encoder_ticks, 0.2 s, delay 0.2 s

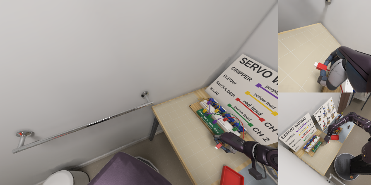R joints 49 58 -68 104 86 -49 -35, 448 -156 890, 2 0 -100, 34 94 1, 5, tips 14 26 90, 15 49 91, 5 38 55, -8 35 50, -18 34 45. Torso joints 715. Base. Camera 107 49 1431, 46 43 -78, 67 -74 0
2610,2706,1277,3236,3028,1486,1652,5,14,26,90,15,49,91,5,38,55,-8,35,50,-18,34,45,715,0,0,2048

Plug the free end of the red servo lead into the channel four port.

2609,2705,1290,3297,2771,1557,1793,0,14,29,89,15,48,90,5,38,55,-8,34,50,-18,33,45,715,0,0,2048
